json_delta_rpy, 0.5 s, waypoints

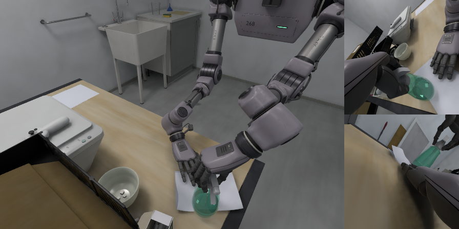R 552 -42 701, 18 29 -94, 48 81 34, 32, tips 55 104 74, 31 145 94, 5 156 99, -20 146 95, -44 123 85. L 671 79 904, 17 2 -99, -50 86 -7, 29, tips 15 -25 124, 22 -68 125, 5 -69 125, -12 -63 121, -32 -64 110. Base. Camera 966 171 1347, -64 -47 -61, -59 81 -1

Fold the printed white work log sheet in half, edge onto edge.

{"right": {"position": {"x": -3.1, "y": 9.3, "z": -4.3}, "rotation": {"roll": -0.9, "pitch": 0.8, "yaw": -0.2}, "grip": 0.29, "thumb": {"thumb_x": -0.2, "thumb_y": 0.0, "thumb_z": 0.0}, "index": {"index_x": 0.0, "index_y": -3.0, "index_z": 4.0}, "middle": {"middle_x": 0.0, "middle_y": -5.2, "middle_z": 6.2}, "ring": {"ring_x": 0.0, "ring_y": -3.0, "ring_z": 3.3}, "little": {"little_x": 0.2, "little_y": 1.1, "little_z": -0.8}}, "left": {"position": {"x": 1.4, "y": 0.0, "z": 3.0}, "grip": 0.15, "thumb": {"thumb_x": 1.5, "thumb_y": -15.0, "thumb_z": -3.9}, "index": {"index_x": -1.0, "index_y": 9.3, "index_z": -2.7}, "middle": {"middle_x": 0.0, "middle_y": 5.8, "middle_z": -1.9}, "ring": {"ring_x": -0.5, "ring_y": -0.8, "ring_z": 0.1}, "little": {"little_x": 0.0, "little_y": -0.7, "little_z": 0.0}}}
